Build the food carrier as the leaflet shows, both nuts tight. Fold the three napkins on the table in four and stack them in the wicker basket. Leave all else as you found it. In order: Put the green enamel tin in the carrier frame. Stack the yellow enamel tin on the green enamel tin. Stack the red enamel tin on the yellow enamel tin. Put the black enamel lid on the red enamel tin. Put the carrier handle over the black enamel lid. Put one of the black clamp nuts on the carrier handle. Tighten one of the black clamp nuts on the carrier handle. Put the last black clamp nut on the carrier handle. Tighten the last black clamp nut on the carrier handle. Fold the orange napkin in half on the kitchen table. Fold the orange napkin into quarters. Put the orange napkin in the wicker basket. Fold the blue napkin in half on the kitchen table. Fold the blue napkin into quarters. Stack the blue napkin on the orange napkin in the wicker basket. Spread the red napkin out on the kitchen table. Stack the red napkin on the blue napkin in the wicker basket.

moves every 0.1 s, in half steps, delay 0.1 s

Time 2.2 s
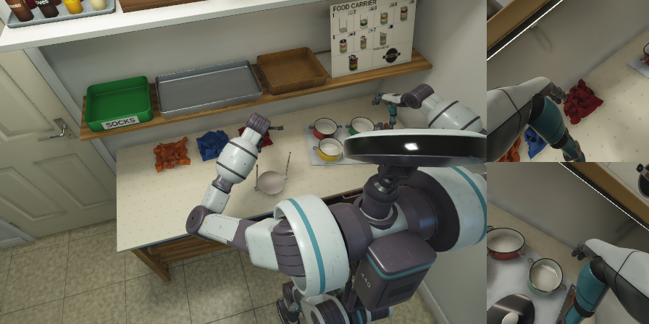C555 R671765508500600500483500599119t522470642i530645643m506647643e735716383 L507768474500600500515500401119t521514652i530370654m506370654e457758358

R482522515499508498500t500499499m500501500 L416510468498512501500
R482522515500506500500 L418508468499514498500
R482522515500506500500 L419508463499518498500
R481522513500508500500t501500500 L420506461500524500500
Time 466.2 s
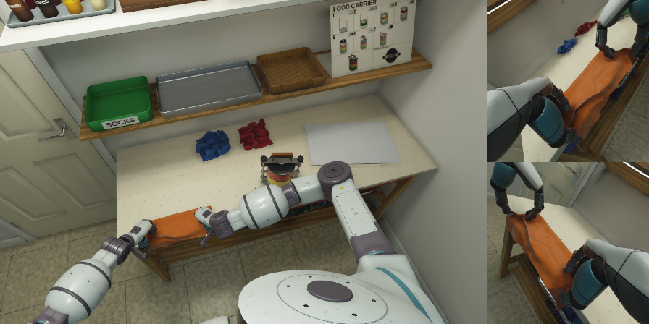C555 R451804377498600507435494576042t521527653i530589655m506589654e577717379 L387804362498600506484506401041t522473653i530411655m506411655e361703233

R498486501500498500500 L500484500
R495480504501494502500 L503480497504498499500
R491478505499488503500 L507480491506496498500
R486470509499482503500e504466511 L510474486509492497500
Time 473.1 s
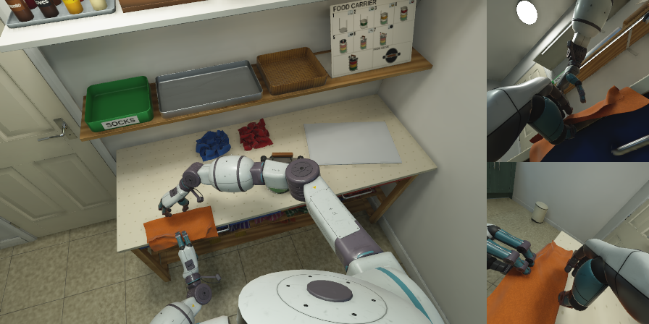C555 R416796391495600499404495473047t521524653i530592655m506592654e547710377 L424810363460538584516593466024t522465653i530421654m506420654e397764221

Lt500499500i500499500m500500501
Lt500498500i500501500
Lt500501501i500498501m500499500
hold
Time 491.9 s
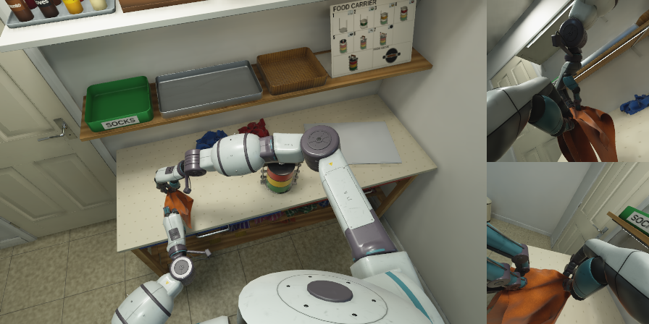C555 R415760399487599503403486521000t522552650i531571654m506569653e556676384 L422763371469562572525579444000t520453654i526434655m506437654e377740224

hold
hold
hold
hold
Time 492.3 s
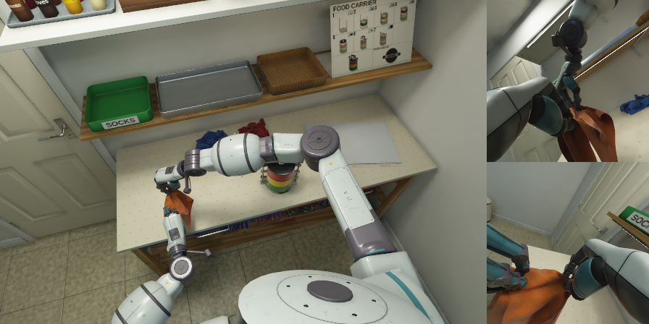C555 R415760399487599503403486521000t522552650i531571654m506569653e556676384 L422763371469562572525579444000t520453654i526434655m506437654e377740224

hold
hold
hold
hold
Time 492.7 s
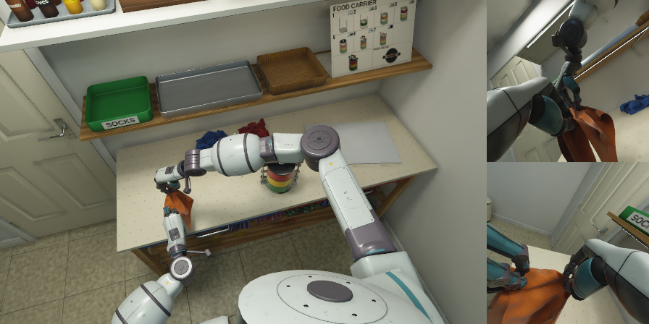C555 R415760399487599503403486521000t522552650i531571654m506569653e556676384 L422763371469562572525579444000t520453654i526434655m506437654e377740224

hold
hold
hold
hold
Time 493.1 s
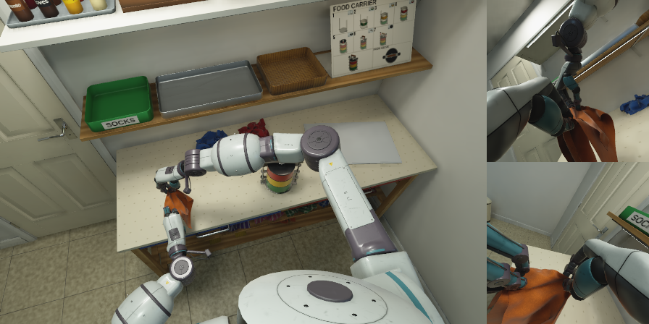C555 R415760399487599503403486521000t522552650i531571654m506569653e556676384 L422763371469562572525579444000t520453654i526434655m506437654e377740224

hold
hold
hold
hold
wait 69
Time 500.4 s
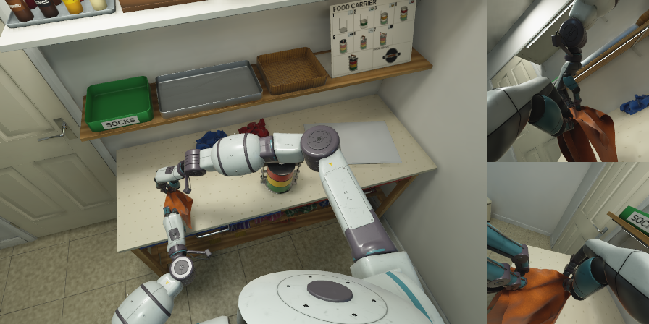C555 R415760399487599503403486521000t522552650i531571654m506569653e556676384 L422763371469562572525579444000t520453654i526434655m506437654e377740224

hold
hold
hold
hold
hold
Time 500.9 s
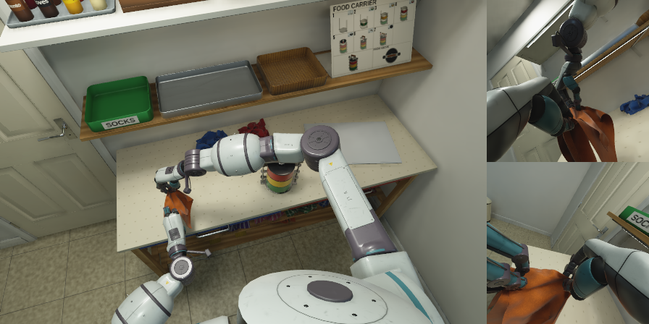C555 R415760399487599503403486521000t522552650i531571654m506569653e556676384 L422763371469562572525579444000t520453654i526434655m506437654e377740224

hold
hold
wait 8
R507490508501506502500 L502490506498504501500
R515480518501512502500 L502478512496510499500
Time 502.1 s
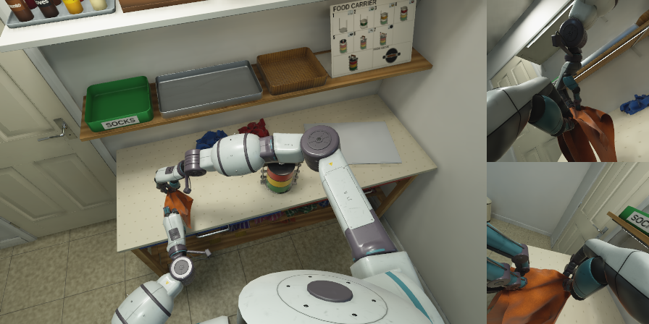C555 R415760399487599503403486521000t522552650i531571654m506569653e556676384 L422763371469562572525579443000t520453654i526434655m506437654e377740224

R527464528501518504500 L506464521491518499500e469450513
R535458532501522504500 L507458525489522498500e464438517
R540454534502526506500 L510452528487526498500
R540452534504526505500 L512452528487526498500
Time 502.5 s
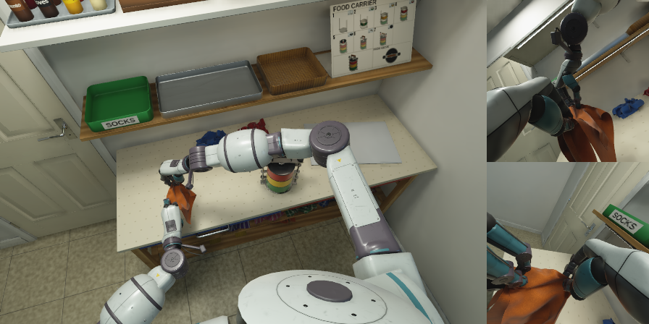C555 R421753404485599506407484534000t522552650i531571654m506569653e562672385 L424755376478566572517575436000t520453654i526434655m506437654e372732227

R542452534503526503500 L514450527489526498500
R543452531503526503500e543482502 L514450527489526498500
R544454529503526503500e543482502 L514452527487526498500
R546452526504526505500e542484500 L516452526486526497500
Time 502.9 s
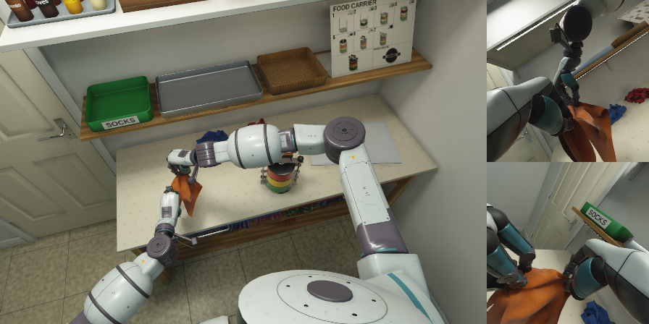C555 R428744410483598510415480548000t522552650i531571654m506569653e572669385 L427746382490572569507570429000t520453654i526434656m506437654e367721231

R547454524502526506500e544486499 L518452526486526497500
R549450523503526503500 L520450525489526498500
R552454520503524501500 L521452522489526500500
R553452517505524502500 L521452524491522499500
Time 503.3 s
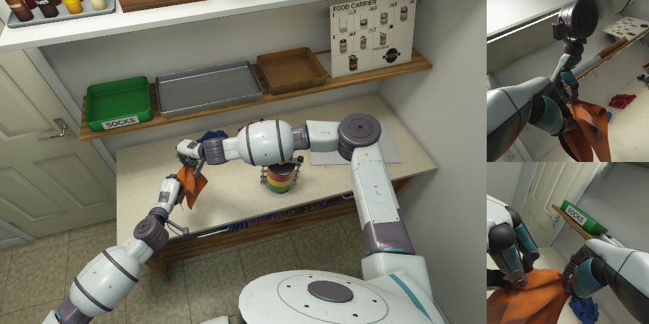C555 R439733415482597515427476564000t522552650i531571654m506569653e581666385 L432735388504578562493562422000t520453654i526434656m506437654e363711237

R555450516505524502500e543476495 L524450525492520501500
R557454516505522502500e540474494 L528454524492520501500
R556452514504522501500e540472492 L530452525494520500500
R558454513504522501500e540476492 L530454525494518502500
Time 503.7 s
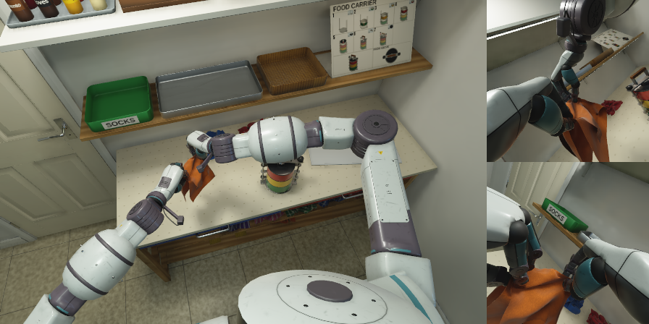C555 R449724418482596521437473573000t522552650i531571654m506569653e590662385 L437726392512581558482559421000t520453654i526434656m506437654e362704245

R558454513504522501500e539474490 L530454525492518503500
R557456511503522501500e537476491 L532456525492518503500
R557452511505522502500e536474489 L532454525494518502500
R557456511504522501500e535476490 L533456522492518501500
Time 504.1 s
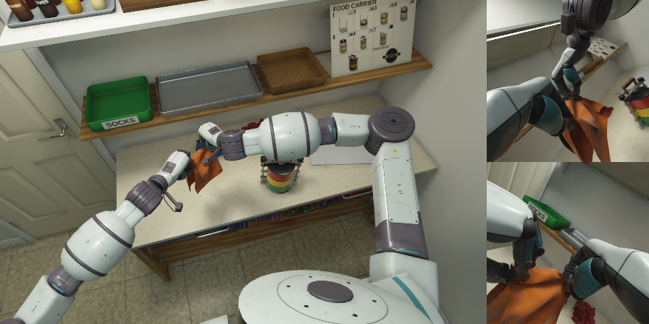C555 R461714420484595526449470581000t522552650i531571654m506569653e599657383 L445716397518583552471555422000t520453654i526434655m506437654e362699255

R557452509504522501500e532474488 L533450520492518503500
R556450508504522501500e529472487 L534452518492518503500
R556448508504522501500e529472487 L533452514494518502500
R554446504504522501500e525472487 L532450512494516502500
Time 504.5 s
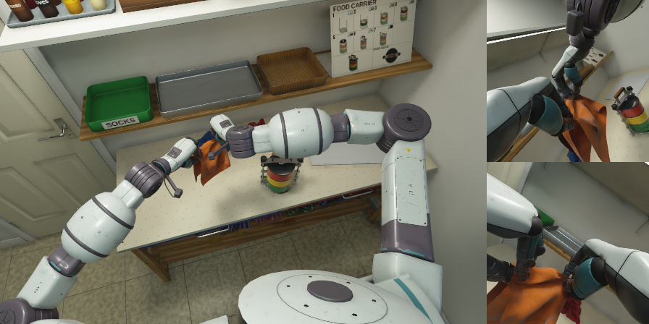C555 R474704422487594531464466587000t522552650i531570654m506569653e606652380 L454705402524586545459551424000t519453654i526434656m506437654e363694266

R555448499506520500500e527472486 L531450510496514501500
R554446497506520500500e526468484 L531446510497514503500
R554450491506520500500e524472485 L531450508497514503500
R553446487506520500500e524468483 L531448508497514503500
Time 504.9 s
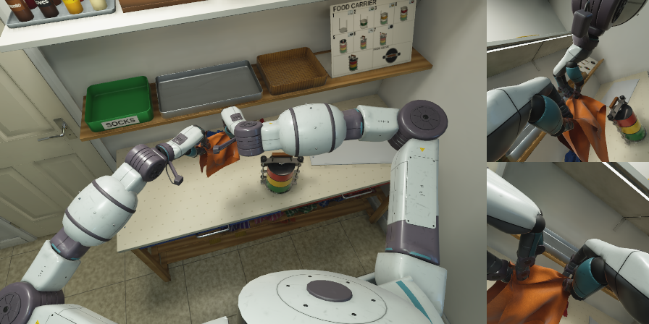C555 R485693421490593536477462590000t522552650i531570654m506568652e612646378 L461694404528587541450549429000t519453654i526434656m506437654e365690276

R554448485506518498500 L530452506496512501500
R551448482506518498500 L530452506496512501500
R549450478504518499500 L529450504499512503500
R548450479504518499500 L527450505499512503500
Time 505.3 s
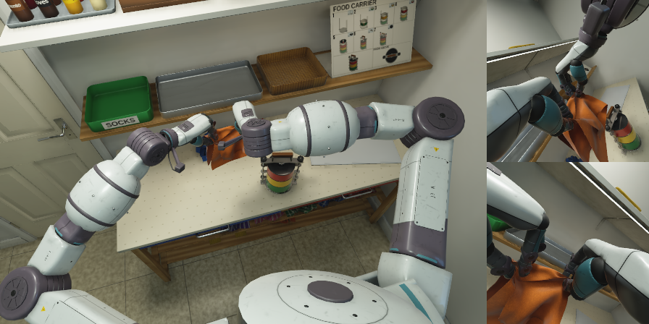C555 R495682417494591541488458590000t522552650i531570654m506568652e617640374 L469683405532587537444548433000t519453654i526434656m506437654e368687284

R540458481504516499500e514470485 L522460503497510503500
R531470485504512499500 L515472501497508503500
R516484492 L504484501
hold
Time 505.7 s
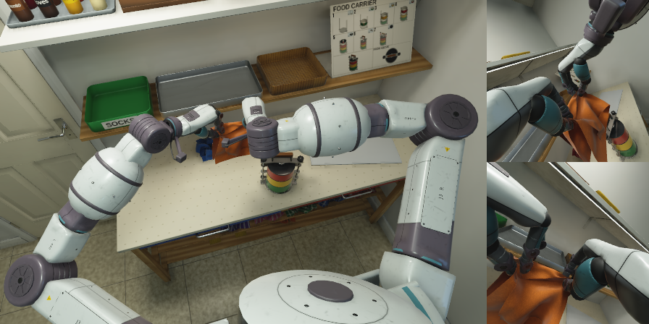C555 R502674413498590544497456590000t522552650i531571654m506568652e620635371 L475675405533588534438547437000t519453654i526434656m506436654e371684291

hold
R503500503
hold
hold
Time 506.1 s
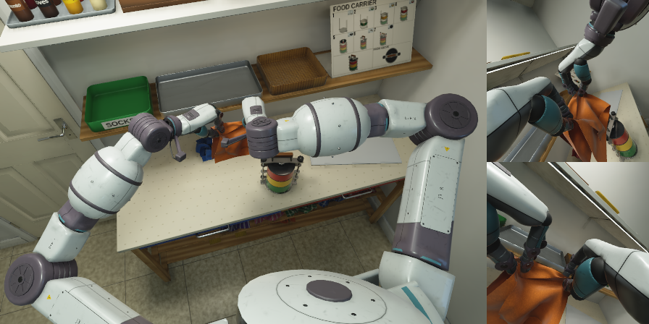C555 R502674413498590544497456590000t522552650i531571654m506568652e620635371 L474675405533588534438547437000t519453654i526434656m506436654e372683292

hold
hold
hold
hold
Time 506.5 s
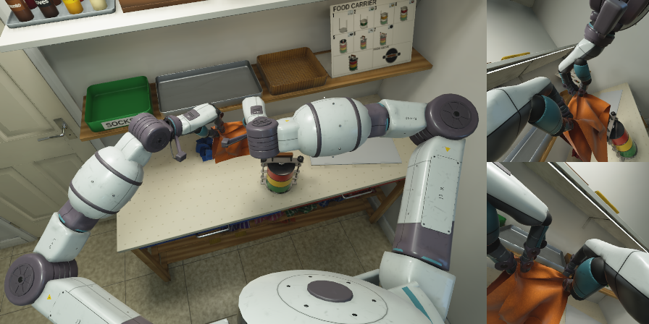C555 R502674413498590544497456590000t522552650i531571654m506568652e620635371 L475674405533588534438547437000t519453654i526434656m506436654e372683292

hold
hold
hold
hold
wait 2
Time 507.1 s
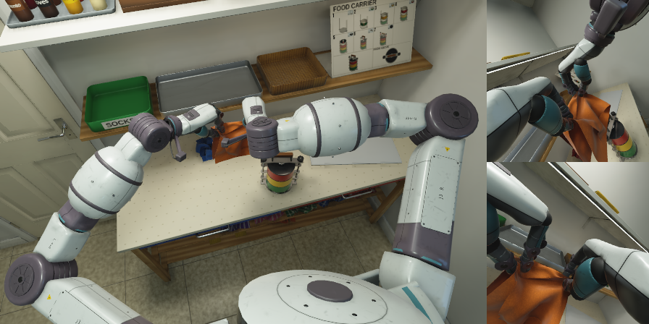C555 R502674413498590544497456590000t522552650i531571654m506568652e620635371 L475674405533588534438547437000t519453654i526434656m506436654e372683292

hold
hold
hold
hold
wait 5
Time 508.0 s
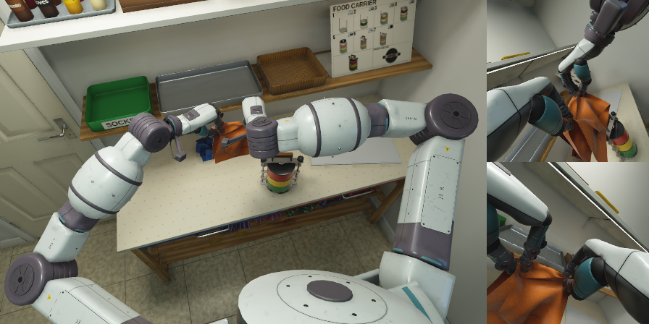C555 R502674413498590544497456590000t522552650i531571654m506568652e620635371 L474675405533588534438547437000t519453654i526434656m506436654e372683292

hold
hold
hold
hold
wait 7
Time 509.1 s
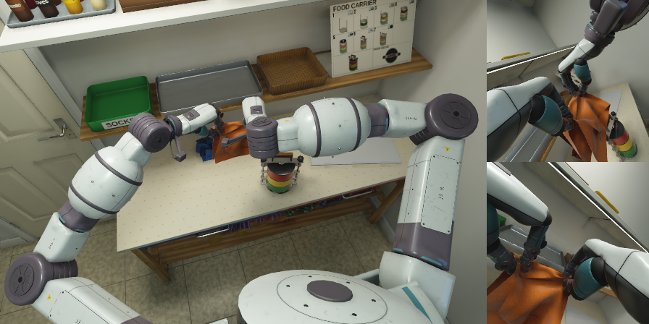C555 R502674413498590544497456590000t522552650i531571654m506568652e620635371 L474675405533588534438547437000t519453654i526434656m506436654e372683292

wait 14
R501498502 L497502503
R498498501 L499502504e501492502
L499502504
R500500500
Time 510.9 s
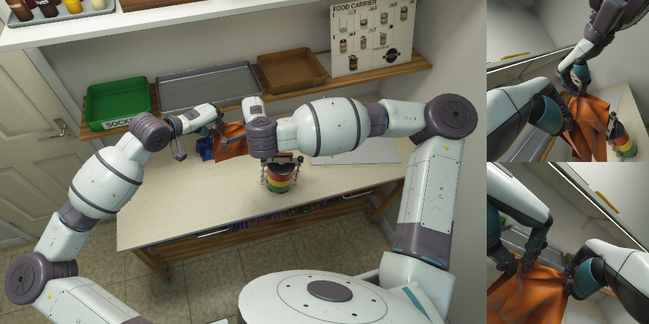C555 R502674413499590544497456590000t522552650i531571654m506568652e619635371 L475675405533588534438547437000t519453654i526434655m506436654e372683292

hold
hold
hold
hold
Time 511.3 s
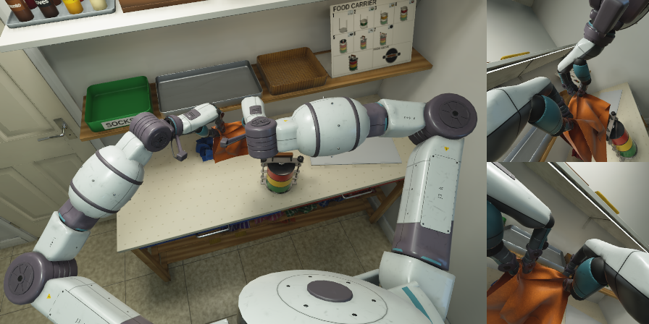C555 R502674413499590544497456590000t522552650i531571654m506568652e619635371 L475675405533588534438547437000t519453654i526434655m506436654e372683292

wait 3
B500499500
B502497500
B504493500
B506489500
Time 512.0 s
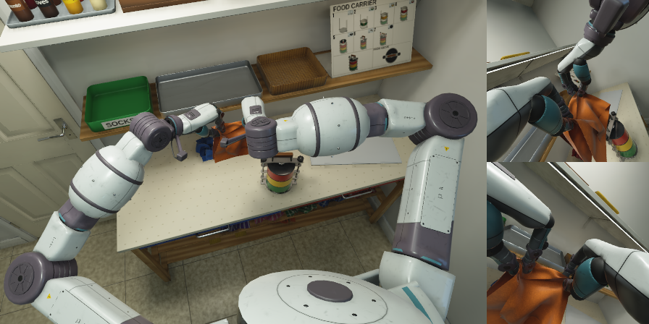C555 R502674413499590544497456590000t522552650i531571654m506568652e619635372 L475675405533588534438547437000t519453654i526434655m506436654e372683293

B507486500
B509483500
B511479500
R503500501 B513476500
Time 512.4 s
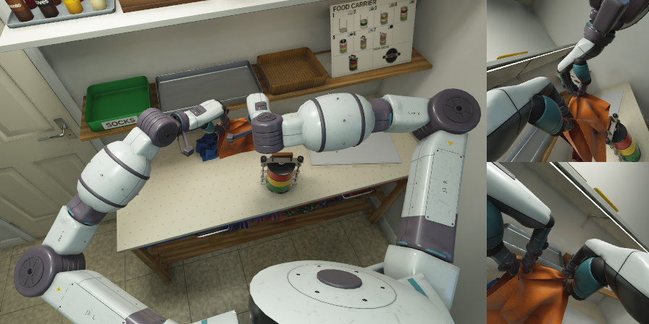C555 R506674417499590544497456590000t522552650i531571654m506568652e624635376 L480675410533588534438547437000t519453654i526434655m506436654e377683297

B515473500
B516470500
B517468500
B518466500
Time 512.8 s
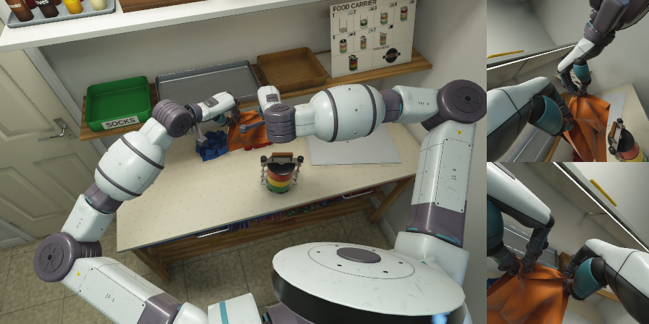C555 R515674426499590544497456590000t522552650i531571654m506568652e633635385 L489674418533588534438547437000t519453654i526434655m506436654e386682306

B519464500
B520463500
B520462500
B521461500
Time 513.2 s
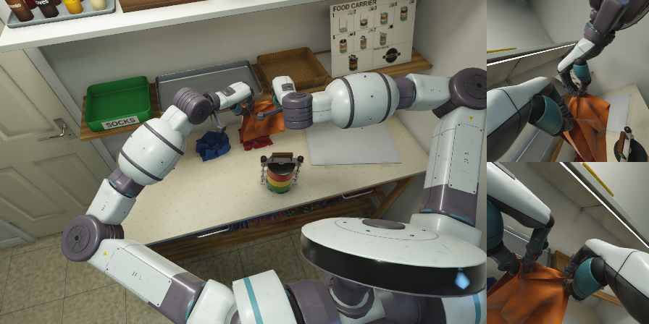C555 R528674438499590544497456590000t522552650i531571654m506568652e645635397 L501674430533588534438547437000t519453654i526434655m506436654e398682318

B521460500
B522460500
B521460500
B521461501
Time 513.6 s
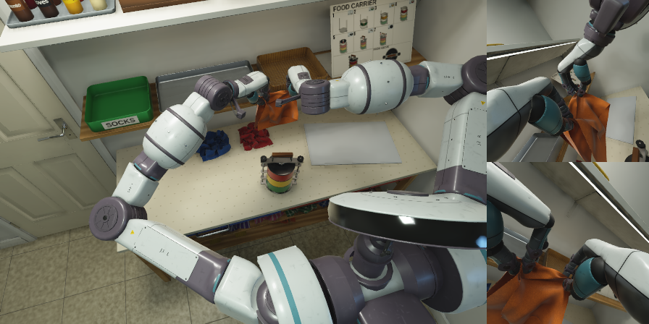C555 R542674451499590544497456590000t522552650i531571654m506568652e659635410 L515675444533588534438547437000t519453654i526434655m506437654e412682331

L496502501 B520462501
B520463500
B519465500
B518466500
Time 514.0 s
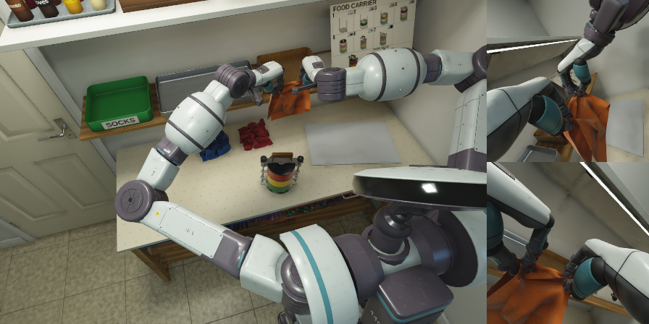C555 R555674464498590544497456590000t522552650i531571654m506568652e672635423 L528675456533588534438547437000t519453654i526434655m506436654e425682343

B517468500
B516471500
B514474500
B512477500
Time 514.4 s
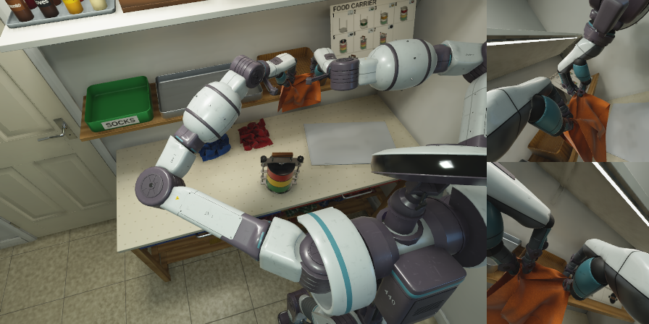C555 R566674475498590544497456590000t522552650i531571654m506568652e683635434 L540675467533588534438547437000t519453654i526434655m506436654e436683354

B511480500
B509483500
B507486500
B505490500
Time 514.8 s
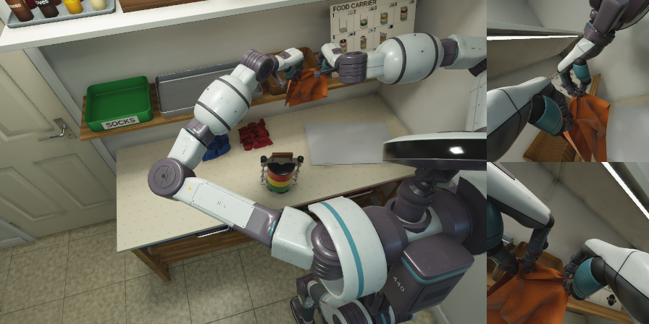C555 R573674482498590544497456590000t522552650i531571654m506568652e691635441 L547675474533588534438547437000t519453654i526434655m506436654e443682361

B504493500
hold
hold
hold
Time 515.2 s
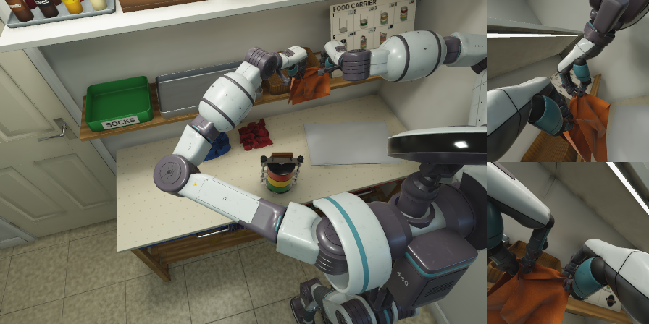C555 R576674485498590544497456590000t522552650i531571654m506568652e693635443 L549675477533588534438547437000t519453654i526434655m506436654e446682364

hold
hold
hold
R501500502 L501500502500500500500
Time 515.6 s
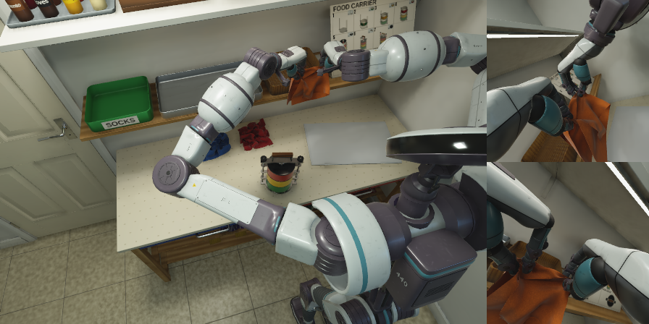C555 R575674484499590544497456590000t522552650i531571654m506568652e693635443 L549675476533588534438547437000t519453654i526434655m506436654e446682363

R500500500 L500500500
hold
hold
hold
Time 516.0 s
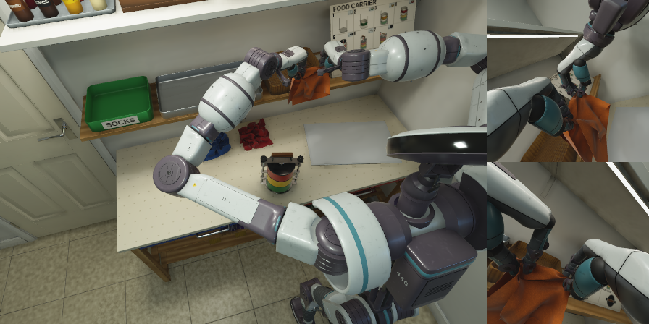C555 R576674484499590544497456590000t522552650i531571654m506568652e693635443 L549675476533588534438547437000t519453654i526435655m506437654e446683364

hold
hold
hold
hold
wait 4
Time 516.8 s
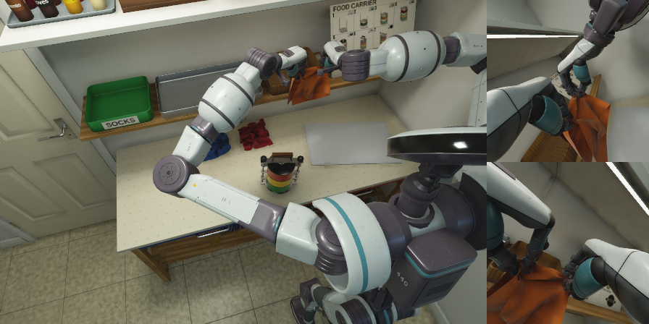C555 R576674484499590544497456590000t522552650i531571654m506568652e693635443 L549675476533588534438547437000t519453654i526435655m506437654e446683363

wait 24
R502508495 L499508498
R505516490 L501518491
R506530487 L502530489
R506536487 L502538489
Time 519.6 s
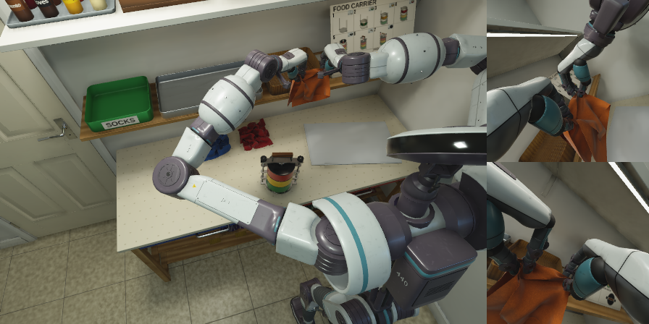C555 R576676483499590544497456590000t522552650i531571654m506568652e693636443 L550677475533588534438547437000t519453654i526435655m506437654e445683363

R505544490e502516506 L501544491
R504546494e502516506 L499546496
R501544502e498518507 L497548503
R499544509e496520508 L497546510
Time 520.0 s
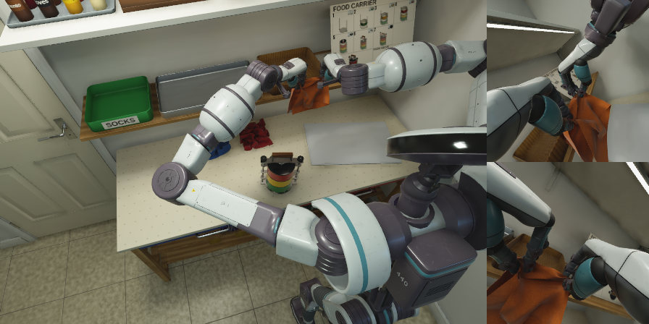C555 R577685481499590544497456590000t522552650i531571654m506568652e693639445 L550686474533588534438547437000t519453654i526435655m506437654e444687360

R496540518e495520508 L494542519
R495534527e495520508 L491536527
R492522537e494514506 L488524536
R490510542e491508505 L486512543
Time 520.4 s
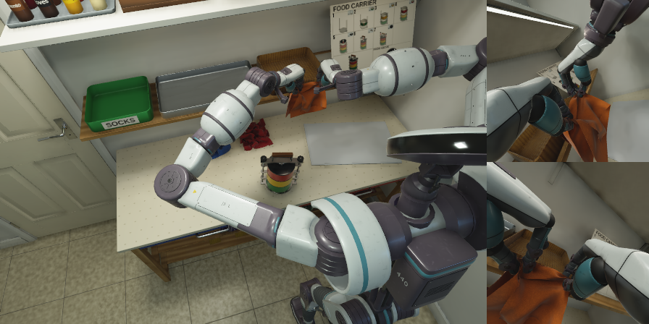C555 R576693485499590544497456590000t522552650i531571654m506568652e692643446 L549693478533588534438547437000t519453654i526435655m506437654e445691360

R488502545e493506505 L487506545
R488504545e491508505 L487506545
R488500545e493506505 L485502546
R490500544e489504504 L485502546
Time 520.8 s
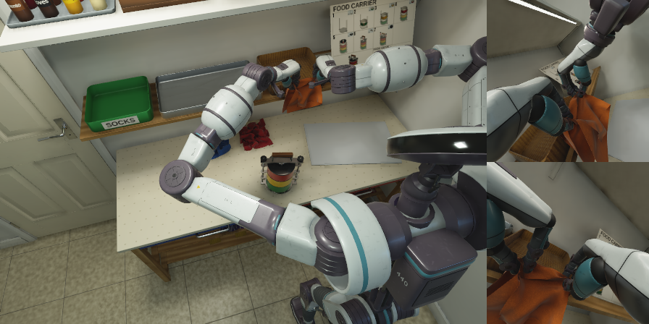C555 R573694494499590544497456590000t522552650i531571654m506568652e690645448 L547694487533588534438547437000t519453654i526435655m506437654e448692365

R488504545e489506506 L487506545
R489500546e487504505 L485502548
R489500546501500502500e487504505 L487504547
R489500546 L487502545
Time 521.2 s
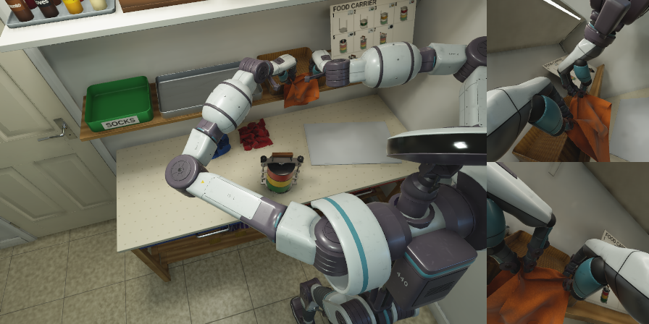C555 R571694504499590543497457590000t522552650i531570654m506568652e688646449 L544695496534588533438547437000t519453654i527435655m506437654e451693371

R488502545 L487506545
R489502546 L487504545
R487500547 L487504545e518494526
R489502546 L487504545
